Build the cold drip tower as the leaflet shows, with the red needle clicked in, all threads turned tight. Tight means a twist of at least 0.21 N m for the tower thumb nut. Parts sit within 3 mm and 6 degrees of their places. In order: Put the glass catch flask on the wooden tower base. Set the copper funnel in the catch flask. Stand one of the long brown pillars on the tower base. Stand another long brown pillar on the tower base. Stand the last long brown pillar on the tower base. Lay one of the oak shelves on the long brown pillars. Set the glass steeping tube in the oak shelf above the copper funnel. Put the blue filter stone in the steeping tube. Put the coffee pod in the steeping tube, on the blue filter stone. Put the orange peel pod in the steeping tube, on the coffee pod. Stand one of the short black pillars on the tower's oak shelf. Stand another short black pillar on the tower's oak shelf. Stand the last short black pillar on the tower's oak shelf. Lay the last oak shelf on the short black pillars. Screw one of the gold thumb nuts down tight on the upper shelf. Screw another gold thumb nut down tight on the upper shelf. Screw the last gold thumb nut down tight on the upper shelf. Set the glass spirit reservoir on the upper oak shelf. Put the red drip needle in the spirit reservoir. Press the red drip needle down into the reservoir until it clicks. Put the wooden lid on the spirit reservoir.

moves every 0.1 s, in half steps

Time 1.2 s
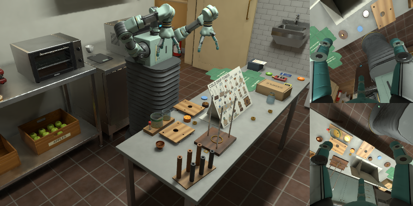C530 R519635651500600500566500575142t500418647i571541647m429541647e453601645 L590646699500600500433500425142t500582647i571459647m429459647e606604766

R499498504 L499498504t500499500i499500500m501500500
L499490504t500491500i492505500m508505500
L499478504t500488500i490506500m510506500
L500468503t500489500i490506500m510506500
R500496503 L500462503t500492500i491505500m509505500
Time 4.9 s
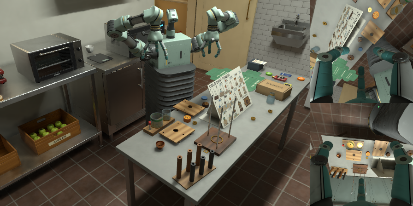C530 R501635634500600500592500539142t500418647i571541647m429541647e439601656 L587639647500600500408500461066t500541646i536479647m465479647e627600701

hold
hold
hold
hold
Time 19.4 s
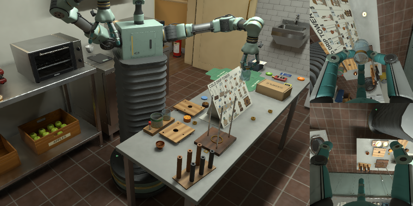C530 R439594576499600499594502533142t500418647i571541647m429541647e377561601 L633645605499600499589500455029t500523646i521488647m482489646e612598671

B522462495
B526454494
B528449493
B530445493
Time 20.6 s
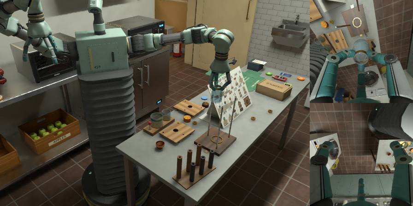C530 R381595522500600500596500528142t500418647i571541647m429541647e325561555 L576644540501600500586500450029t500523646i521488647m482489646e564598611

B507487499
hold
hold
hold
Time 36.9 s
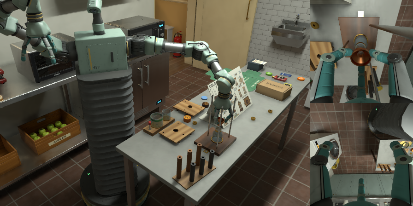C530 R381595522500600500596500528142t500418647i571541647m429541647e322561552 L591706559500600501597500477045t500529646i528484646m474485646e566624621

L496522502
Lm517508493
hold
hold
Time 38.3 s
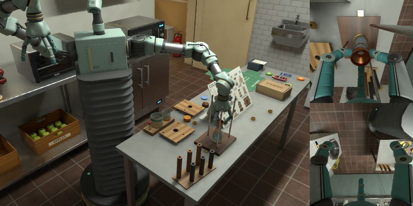C530 R381595522500600500596500528142t500418647i571541647m429541647e322561552 L591708559500600501597500477045t500529646i528484646m474485646e566626621

hold
hold
L497508503
L497520503
L497528503
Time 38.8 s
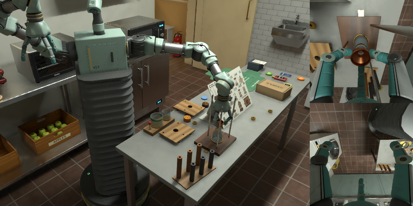C530 R381595522500600500596500528142t500418647i571541647m429541647e322561552 L591709559500600501597500477045t500529646i528484646m474485646e566626620

L497526503
L496524502
L496520502
L497514503
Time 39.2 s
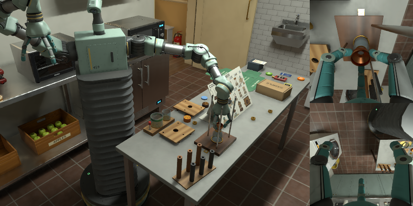C530 R381595522500600500596500528142t500418647i571541647m429541647e322561552 L591714559500600501597500477045t500529646i528484646m474485646e565628619

hold
hold
hold
L497496500
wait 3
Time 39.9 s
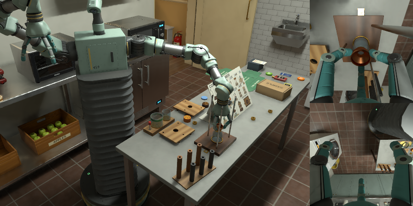C530 R381595522500600500596500528142t500418647i571541647m429541647e322561552 L591715559500600501597500477045t500529646i528483646m474485646e565629619

Lt500494498i491504497m509504497
Lt500499500i499500500m501500500
Lt500502500i501499500m499499500
Lt500503500i502499500m498499500
Lt500504500i503499500m497499500
Lt500508500i506497500m493496500
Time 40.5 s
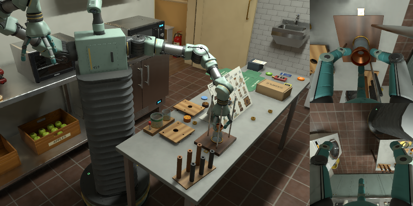C530 R381595522500600500596500528142t500418647i571541647m429541647e322561552 L591715559500600501597500477053t500533646i531482646m471483647e565629619

hold
Lt500505500i502499500
Lm498499500
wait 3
L497482503
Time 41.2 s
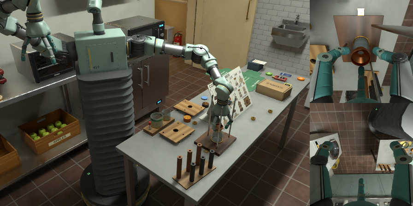C530 R381595522500600500596500528142t500418647i571541647m429541647e322561552 L591715559500600501597500477063t500540646i534480646m466480647e565629619

L497458503
L497424503
L497392500
L496370502
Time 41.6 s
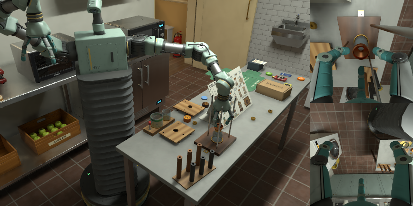C530 R381595522500600500596500528142t500418647i571541647m429541647e322561552 L591706559500600501597500477063t500540646i534480646m466480647e566625622

L496358502
L496354502
L496352502
L490358494
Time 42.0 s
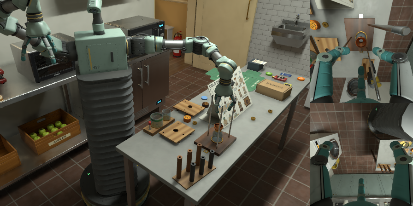C530 R381595522500600500596500528142t500418647i571541647m429541647e322561552 L591682559500600500597500477063t500540646i534480646m466480647e566617625

L479366482500498500500
L457392458500494500500
L432432432500490500500e488460434
L412470409500488500500e484476418
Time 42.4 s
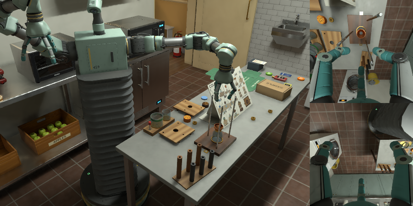C530 R381595522500600500596500528142t500418647i571541647m429541647e322561552 L586664553500600500598500480063t500540646i534480646m466480647e565610621

L403494399501486498500
L400508396500486500500
L401520397500486500500
L404534400499486502500
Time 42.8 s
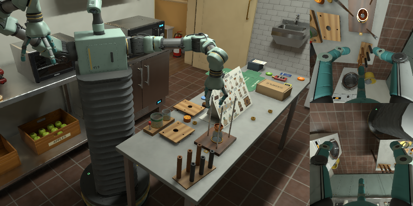C530 R381595522500600500596500528142t500418647i571541647m429541647e322561552 L570664535501600501599499488063t500540646i534480646m466480647e562609606

L406546404499486502500
L409558407499486502500
L412568409498486499500
L415574412498486499500
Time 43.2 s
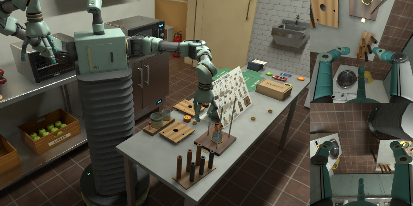C530 R381595522500600500596500528142t500418647i571541647m429541647e322561552 L555674519500600501600500496063t500540646i534480646m466480647e556613589

L416578413498486499500
L417578416499486502500
L417580416499486502500
L418578417497486500500
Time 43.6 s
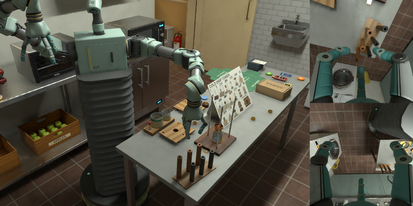C530 R381595522500600500596500528142t500418647i571541647m429541647e322561552 L541687504500600501600500505063t500540646i534480646m466480647e545622574

L420580418498486499500
L432576432498488499500
L451572453
L472556474
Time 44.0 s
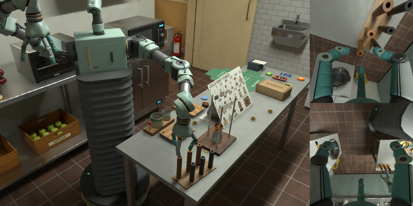C530 R381595522500600500596500528142t500418647i571541647m429541647e322561552 L530701491500600501599500512063t500540646i534480646m466480647e531630561

L489534491
hold
L500502503
hold
